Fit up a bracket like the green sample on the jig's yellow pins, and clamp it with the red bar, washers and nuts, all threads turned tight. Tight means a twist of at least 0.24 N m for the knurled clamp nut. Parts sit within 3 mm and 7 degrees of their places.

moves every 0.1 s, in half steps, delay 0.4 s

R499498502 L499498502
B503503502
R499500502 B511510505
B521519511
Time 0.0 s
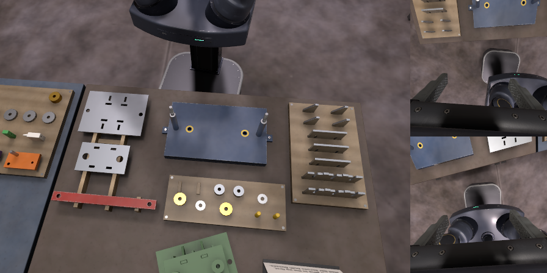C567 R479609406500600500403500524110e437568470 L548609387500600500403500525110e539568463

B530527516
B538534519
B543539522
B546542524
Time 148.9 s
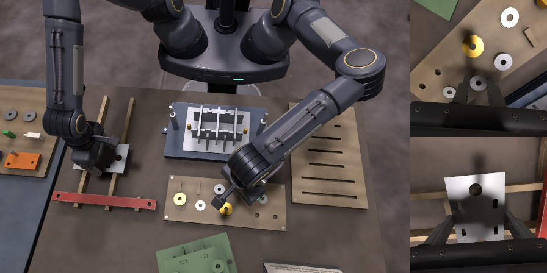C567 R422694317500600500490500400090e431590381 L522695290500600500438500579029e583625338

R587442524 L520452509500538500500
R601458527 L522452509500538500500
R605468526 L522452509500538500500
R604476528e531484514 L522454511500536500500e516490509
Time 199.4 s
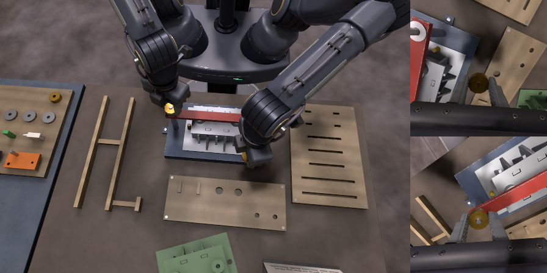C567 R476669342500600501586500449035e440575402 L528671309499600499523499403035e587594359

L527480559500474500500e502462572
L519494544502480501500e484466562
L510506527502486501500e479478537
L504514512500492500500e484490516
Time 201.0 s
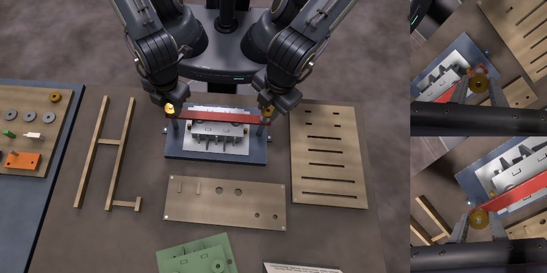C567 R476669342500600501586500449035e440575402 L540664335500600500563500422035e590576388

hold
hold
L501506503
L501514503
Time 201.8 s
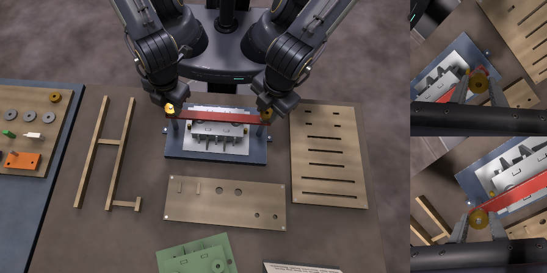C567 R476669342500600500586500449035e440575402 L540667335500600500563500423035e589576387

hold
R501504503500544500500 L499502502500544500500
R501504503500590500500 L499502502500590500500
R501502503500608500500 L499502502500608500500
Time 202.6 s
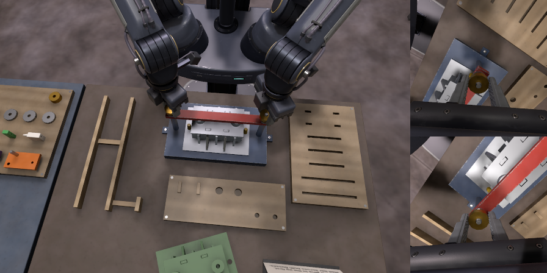C567 R476670342500600500558500418034e441575402 L540670335500600500526500404035e589577385

R501502504500612500500 L499502502500612500500
R501502504500610500500 L499502502500612500500
R501502504500610500500e522494503 L501502503500612500500
R501502504500608500500 L501502504500610500500e520514485
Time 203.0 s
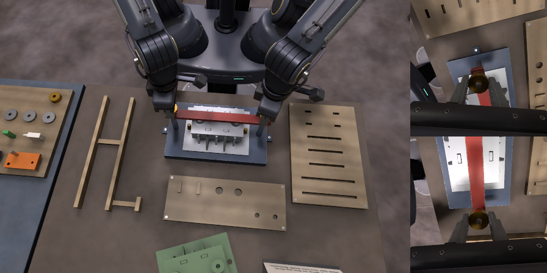C567 R476670342500600500482500402034e444574403 L540670335500600500450500413035e591578384

R500502506500610500500 L501502504500608500500
R500502506502610501500 L501502504500610500500
R502502507502612501500 L501502503500612500500
R502502507500610500500 L501502503500610500500
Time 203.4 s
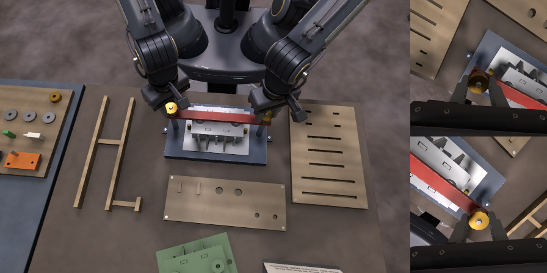C567 R476670341500600500416500445034e447573404 L540670335500600500403500477035e594580382

R502502507500610500500 L501502503500610500500e521522482
R503502505503608499500 L501500503500608500500
R503500505503608499500 L501500503500610500500
R504500506500612500500 L501500503500612500500
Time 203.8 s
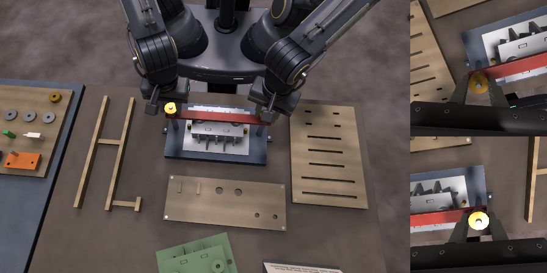C567 R475670341500600500406500533034e451571405 L540670335500600500422500563035e598583379

R504500506500612500500 L501500503500610500500e522526478
R504500506500610500500 L501500503500608500500
R504500506500608500500 L501500503500608500500
R505500504501608498500 L501500503500608500500e521532475
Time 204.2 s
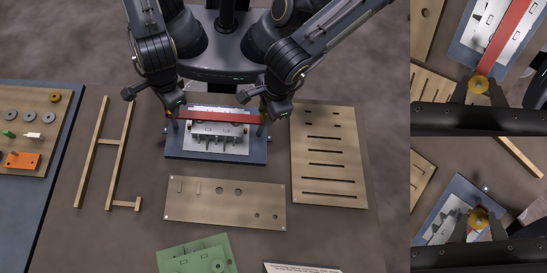C567 R475670342499600500458500591034e455571406 L540670335500600500492500600035e602587376

R505500504501610498500 L502500501500608500500
R503500503500610500500 L502500501500608500500
R503500503500602500500 L502500501500600500500e519536475
R503500503500564500500 L502500501500564500500
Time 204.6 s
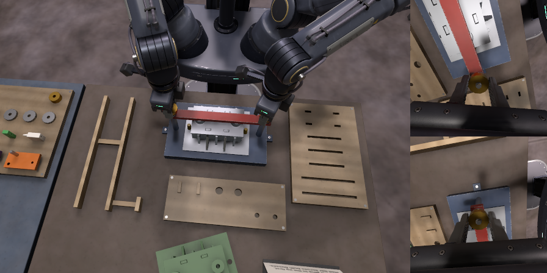C567 R475670342499600500526500596034e458570406 L540670335500600500558500581035e606591373

R503500503500524500500
L502500501500504500500
hold
hold
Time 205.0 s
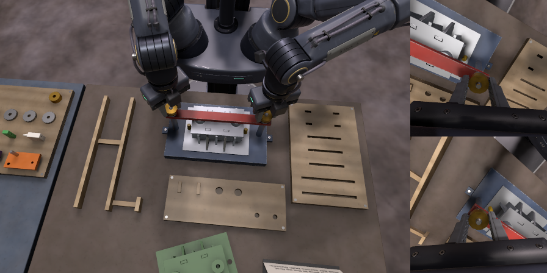C567 R475670342499600501585500552034e463570407 L540670335500600500598500520035e610598368

R504500501500500500511 L502500501500498500511
hold
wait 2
R501500503
hold
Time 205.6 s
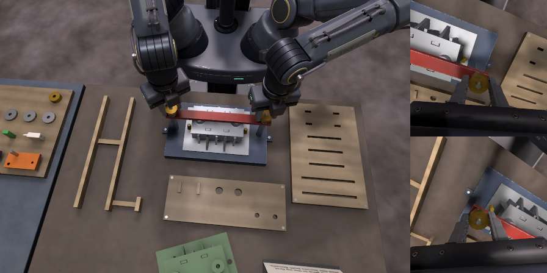C567 R475670342499600501587500548034e464570407 L540670335500600500599500515035e611600367

R499498504498492499500 L497498503500492500500
R499498502498456499500 L499498504500456500500
R497498501500416500500 L499500502498416499500
R499498502500396500500 L499500502498396499500e482468522
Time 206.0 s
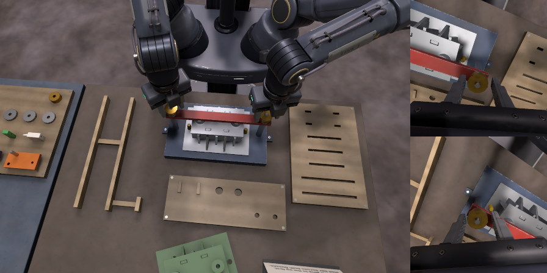C567 R476670342499600501587500549045e464570407 L541670335500600501599500516046e611600367

R499500502500390500500 L499498502500390500500
R499500502500392500500 L499498502500392500500
R499498502501392498500 L499498502500392500500
R499498502501392498500 L499498502500392500500e482478517
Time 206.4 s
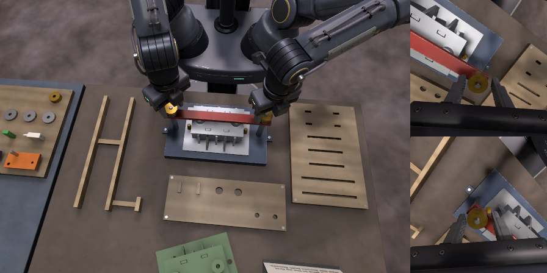C567 R476670342500600500568500573045e461570407 L540670335500600500589500546046e609596369

R499500502500390500500 L499498502500390500500
R499500502500390500500 L499498502500390500500
R499498502500392500500 L499498502500392500500
R499498502500394500500 L499498502500394500500e484486511
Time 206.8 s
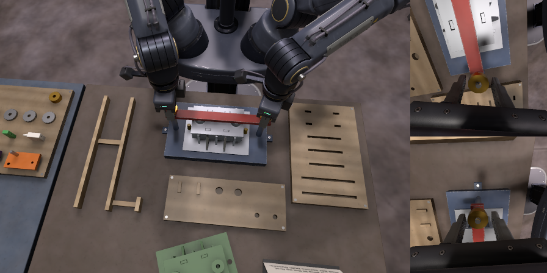C567 R476670342500600500494500600045e456570406 L540670335500600500529500596046e604589374

R501498503500392500500 L501498503500392500500
R499500502500392500500 L501498503500392500500
R499500502500392500500 L499500502500392500500
R499500502500392500500 L499500502500392500500
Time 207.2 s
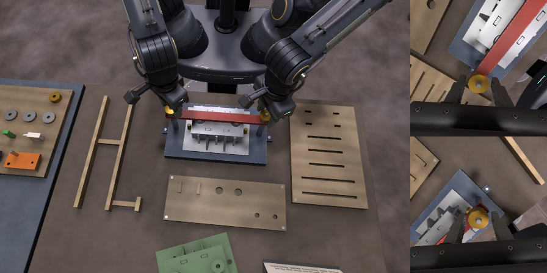C567 R476670342500600500424500565045e452571405 L540670335500600500450500587046e600585378

R499498502500390500500 L499498502500390500500e487490506
R499498502500392500500 L499498502500392500500
R501500503500392500500 L499498502500392500500
R501500503500392500500 L499498502500392500500
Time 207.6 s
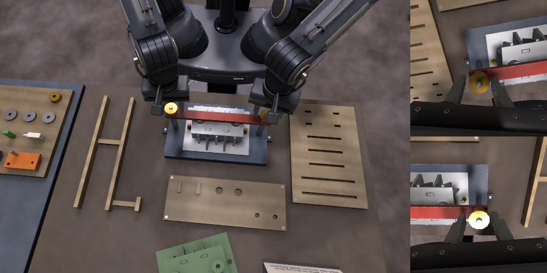C567 R476670342500600501400500490045e449572404 L540670335500600500403500525046e596582381

R499498502500392500500 L499498502500392500500
R499498502500394500500 L501500503500394500500
R499500502500392500500 L501500503498392499500e492496506
R499500502500390500500 L499500502498390499500
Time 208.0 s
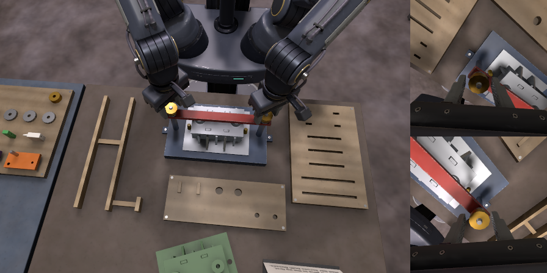C567 R476670342500600501438500421045e446573403 L540670335500600501415500447046e593579383

R501498503501392498500 L499498502500392500500
R499498502501390498500 L499498502500390500500
R499500502498398499500 L499498502500398500500
R499500502498436499500 L501498503500436500500
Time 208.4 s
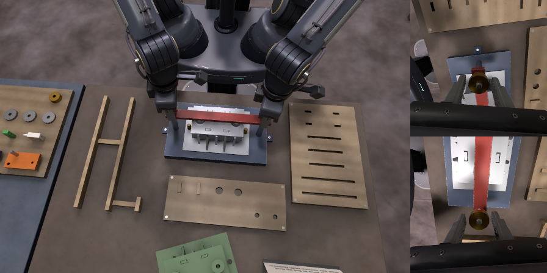C567 R476670342499600501514501401045e443574403 L540670335500600500479500402046e590577385

R501498503500478500500 L501498503500478500500
hold
R501498503500500500460 L499500502500500500460
R499498502500500500460 L499500502500500500460
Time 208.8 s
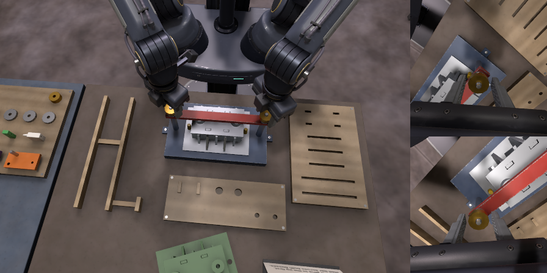C567 R476670342500600501580500440045e440576402 L540670335500600500555500417046e588576386

R499500502500500500460 L499500502500500500460
hold
hold
R499498502500500500464 L501498503500500500490
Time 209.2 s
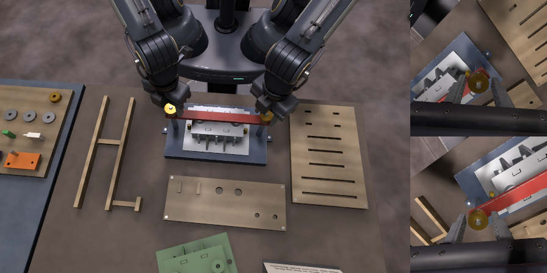C567 R476670342500600501586500449045e440576402 L540670335500600500563500423046e587576386

R501498503498508499500 L501498503500508500490
R501498503498544499500e511494504 L501498503500546500490
R499498502500586500500 L501498503500586500500
R499498502500606500500 L501498503500604500500
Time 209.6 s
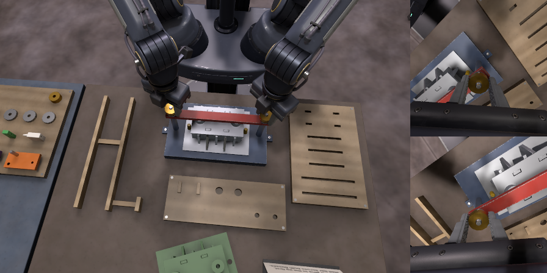C567 R476670342500600501586501449034e440576402 L540670335500600501563500423035e587576386

R499498502500608500500 L501498503500608500500e518510491
R499498502500610500500 L501498503500610500500
R499498504500608500500 L501498503500608500500
R499498504500610500500 L501498503499610502500
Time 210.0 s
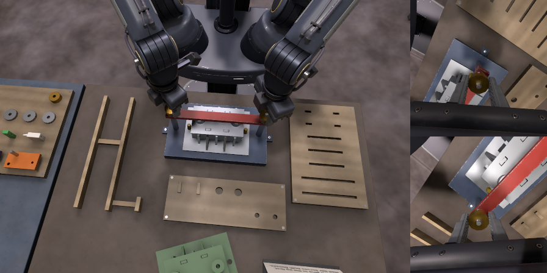C567 R476670342500600500558500418034e442575402 L540670335500600500526500404035e588576386

R499498504502610501500 L501498503499610502500
R499498504502610501500 L501498503500610500500
R500498506500610500500 L501498503500608500500e517512487
R500498506502610501500 L501498503500608500500
